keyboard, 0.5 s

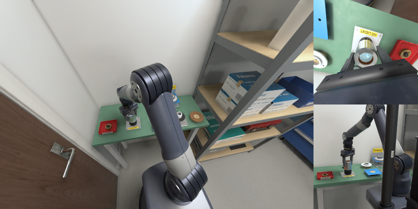R -181 602 454, 0 100 0, -74 0 -68, 65. Base. Camera 692, 0 72 69, 100 0 0

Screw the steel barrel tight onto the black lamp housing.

> r1 s1 q60
